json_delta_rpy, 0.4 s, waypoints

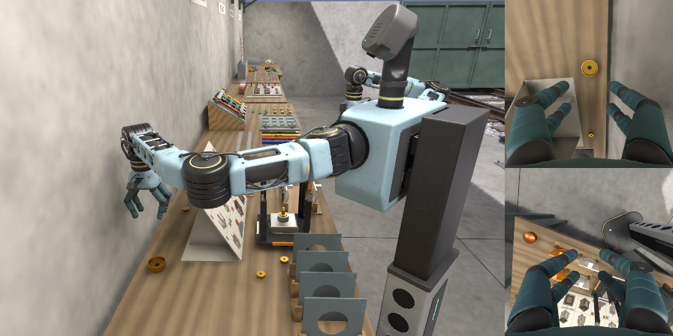R 325 -292 296, 0 0 -100, -93 37 0, 29, tips 19 -23 131, 19 22 131, -19 22 131, -19 -22 131. L 481 485 196, -1 -1 -100, 76 65 -1, 54, tips 19 35 131, 19 -35 131, -19 -35 131, -19 35 131. Base. Camera -319 836 676, 67 -63 -39, -69 -73 0

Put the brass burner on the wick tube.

{"right": {"position": {"x": 0.3, "y": 0.0, "z": -0.2}, "thumb": {"thumb_x": 0.0, "thumb_y": 0.2, "thumb_z": 0.0}, "index": {"index_x": 0.0, "index_y": 0.2, "index_z": 0.3}, "middle": {"middle_x": 0.0, "middle_y": 0.3, "middle_z": 0.1}, "ring": {"ring_x": 0.0, "ring_y": 0.2, "ring_z": 0.1}}, "left": {"position": {"x": -0.8, "y": -0.5, "z": -155.8}, "rotation": {"roll": 0.2, "pitch": -0.4, "yaw": 0.0}, "thumb": {"thumb_x": 0.0, "thumb_y": 0.3, "thumb_z": 0.1}, "index": {"index_x": 0.0, "index_y": -0.7, "index_z": 0.1}, "middle": {"middle_x": 0.0, "middle_y": -0.7, "middle_z": 0.0}, "ring": {"ring_x": 0.0, "ring_y": 0.4, "ring_z": 0.5}}, "base": {"forward": 0.0, "left": 0.1, "turn_left": 0.0}}
